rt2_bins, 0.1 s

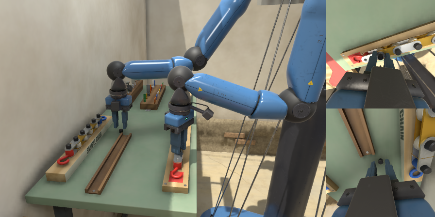R 592 -129 34, -1 0 -100, 96 -27 0, 27. L 395 121 61, 0 0 -100, -69 -73 0, 24. Base. Camera 522 777 452, -11 -93 -36, -99 11 1

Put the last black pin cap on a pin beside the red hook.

0 128 128 125 128 128 129 182 128 128 130 128 128 128 190 128 128 128
